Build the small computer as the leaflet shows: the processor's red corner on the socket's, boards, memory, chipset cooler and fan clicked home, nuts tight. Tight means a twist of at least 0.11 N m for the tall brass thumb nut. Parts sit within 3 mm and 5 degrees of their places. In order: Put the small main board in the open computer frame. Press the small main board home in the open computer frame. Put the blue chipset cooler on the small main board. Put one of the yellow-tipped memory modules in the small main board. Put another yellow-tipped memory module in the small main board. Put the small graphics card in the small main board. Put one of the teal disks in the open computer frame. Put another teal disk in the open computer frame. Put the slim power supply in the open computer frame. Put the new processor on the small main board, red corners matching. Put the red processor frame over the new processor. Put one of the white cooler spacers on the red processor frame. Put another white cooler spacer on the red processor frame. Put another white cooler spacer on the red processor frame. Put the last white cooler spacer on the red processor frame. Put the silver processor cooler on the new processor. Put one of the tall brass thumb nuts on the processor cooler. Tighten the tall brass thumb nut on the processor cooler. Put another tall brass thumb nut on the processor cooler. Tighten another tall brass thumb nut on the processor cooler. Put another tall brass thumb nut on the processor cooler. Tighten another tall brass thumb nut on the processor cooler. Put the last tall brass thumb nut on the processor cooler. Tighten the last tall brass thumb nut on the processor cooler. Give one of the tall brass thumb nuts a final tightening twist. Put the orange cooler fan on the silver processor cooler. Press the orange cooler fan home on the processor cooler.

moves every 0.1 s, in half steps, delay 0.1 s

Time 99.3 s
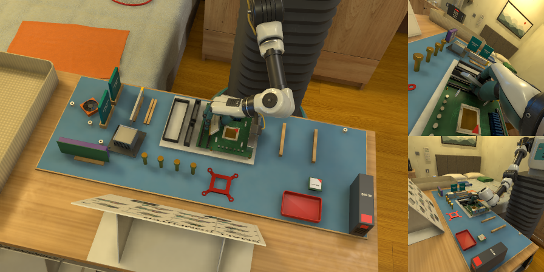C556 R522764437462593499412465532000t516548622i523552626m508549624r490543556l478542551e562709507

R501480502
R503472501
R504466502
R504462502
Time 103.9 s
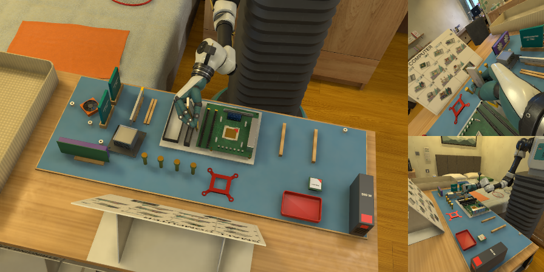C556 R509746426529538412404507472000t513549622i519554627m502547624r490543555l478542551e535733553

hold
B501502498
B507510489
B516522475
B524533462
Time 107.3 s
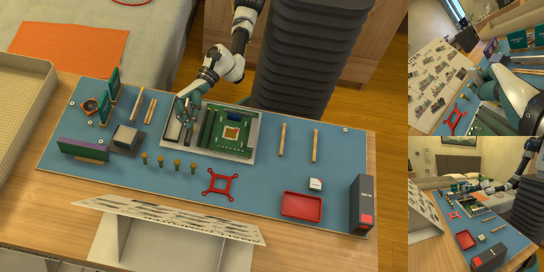C556 R506747426509539408400502491000t515549622i523553626m503546623r490543555l478542551e555733546

R503496500499504514500
R501498501499504514500
R500500500501502513500
R500500500501502513500
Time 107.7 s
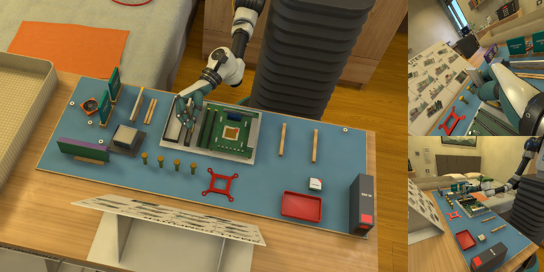C556 R506748426503539408400493493000t515549622i523553626m503546623r490543555l478542551e555733546

R501502499500502508500
R503500500500500506500
hold
hold
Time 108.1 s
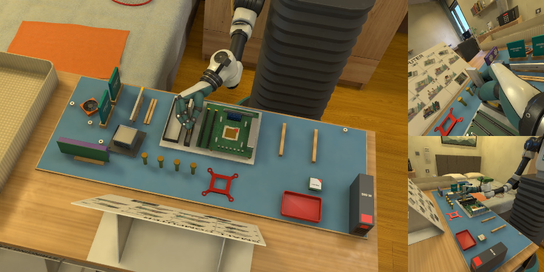C556 R506748426501540408401488494000t515549622i523553626m503546623r490543555l478542551e555733546

R503496500
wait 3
R503498500
R503502500497498500500t508522489
R501508501
R501510501
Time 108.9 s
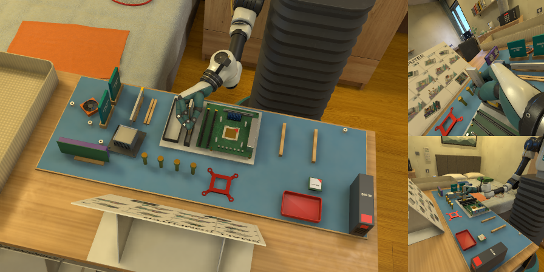C556 R506749426502538408401489493000t515549622i523553626m503546623r490543555l478542551e554733546

R501508501
R501506499
R501506499
R503508500
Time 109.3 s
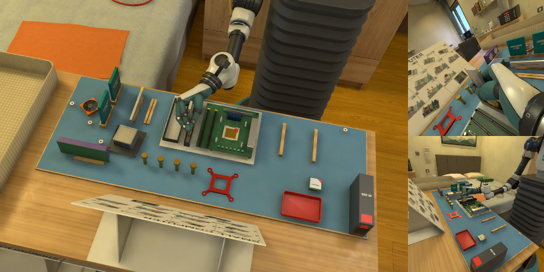C556 R506751425502538408401489493000t515549622i523553626m503546623r490543555l478542551e553733546

R501508501
R501508501
R501506501
R503508500
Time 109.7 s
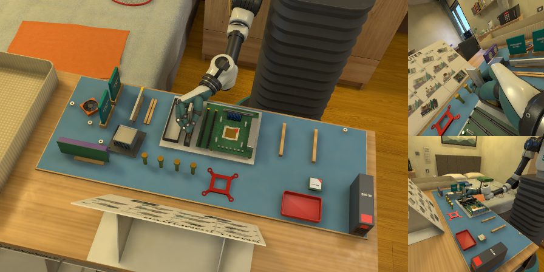C556 R506754426502538408401489493000t515549622i523553626m503546623r490543555l478542551e553733546

R503508500
R501506499
R500504500
hold
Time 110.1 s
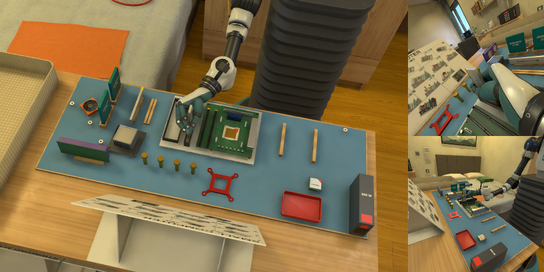C556 R506755425502538408401488493000t515549622i523553626m503546623r490543555l478542551e552733546

R503496500
hold
hold
hold
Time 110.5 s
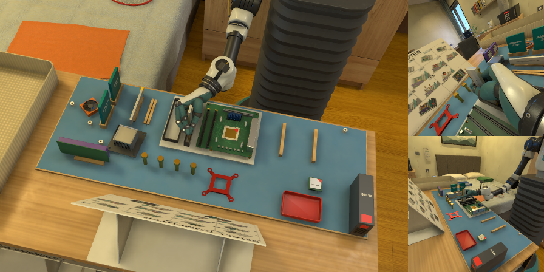C556 R506755425502538408401489493000t515549622i523553626m503546623r490543555l478542551e552733546

Rt509522488
hold
Rt508519490i497485494m502495497r500500501
Rt503508497i499494498m501498499
Rt500499500i500501500m499500500r500500501
Rt499497500i500502500m498502500r500500499
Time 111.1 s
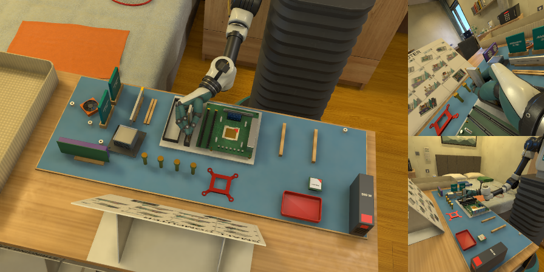C556 R506755425502538408401489493000t516549622i523555627m504546623r490543555l478542551e552733546

Rt499495500i499504500m498504500r500500499
Rt500481502i500515500m498517501r500498504l501498502
Rt500466502i501520499m499522502l500499503
Rt500475502i500516499m501522502r500498507l501498506
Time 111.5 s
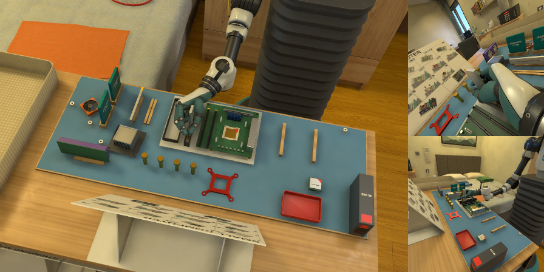C556 R506755425502538408401489493018t515532623i523568627m502561624r490542558l478540553e552733546

R503498500i500508499m502514501r500499503
Ri500502499m503507500r500500502l500500503
Rm503503500r500500502l500500502
hold
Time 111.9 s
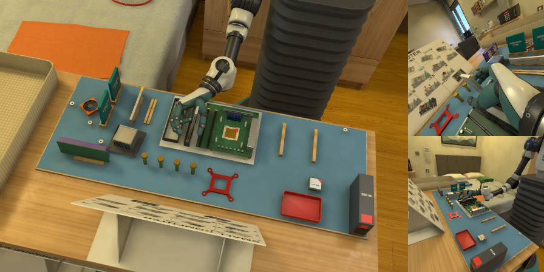C556 R506755425502538408401489493042t515518624i523576625m505575625r490541562l478539558e552733546

Rr500500502
R501496501r500500502l501500501
R503496503r500500502
Rr500500502
R503498503
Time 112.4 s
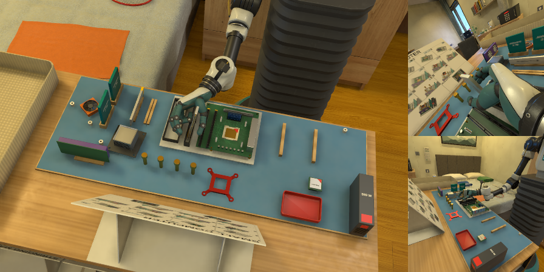C556 R506755426502538408401489493042t515518624i523576625m506575625r490541565l479539559e552733546

hold
hold
hold
R505496509500506503500t500504500i501496500m500496500
R510494517500514503500
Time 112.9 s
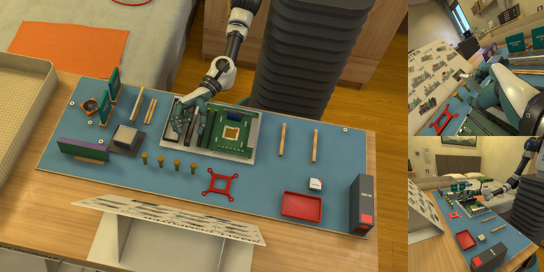C556 R506755427501538408401488494041t515519624i523575625m506575625r490541566l479539559e553733547

R514494525500520503500t500504500i500496500m500495500
R514494525498522504500t500503500i500496500m500496500
R514496525498522504500t499503500i500496500m500496500
R513494523498522504500t499503500i500496500
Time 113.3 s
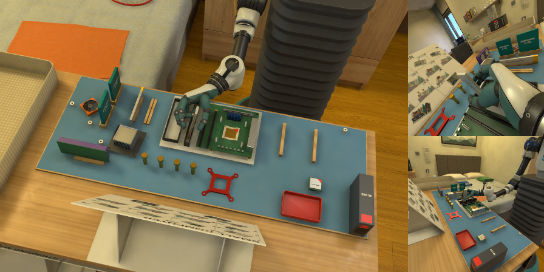C556 R508755432486538408401486509031t515523624i524569625m506569625r490541566l479539559e559734549

R510496520500520503500t500502500i500499500
R509498516500514503500t501516496i499492498m500492497r500500498l500500498
Rt501505499i500497499m500497499r500499500l500500499
R503498503500502500500t501516496i499492498m500493498r500500498l500500498
